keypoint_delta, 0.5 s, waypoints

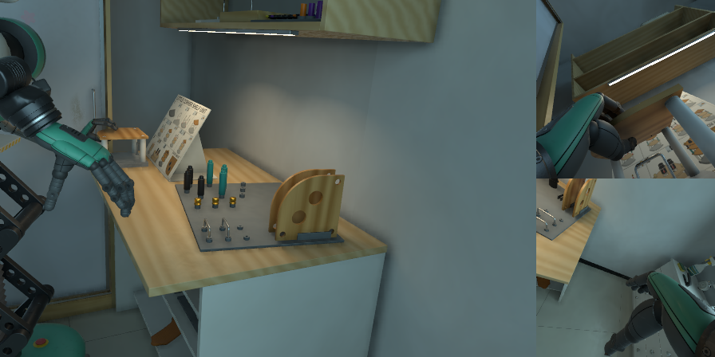R -267 267 667, 0 100 0, 99 0 17, 96, tips 15 -12 123, 21 106 124, 4 106 125, -13 107 122, -28 104 102. L -583 379 1732, 98 11 17, -11 99 0, 21, tips 14 -27 124, 20 -63 125, 5 -63 125, -12 -61 121, -27 -62 109. Base. Camera 1303, 2 29 96, 100 -8 0

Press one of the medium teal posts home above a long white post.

R501501500 L486500494499505500501495500t500502500i500496500m499496500r500493500l500492500 B500500500
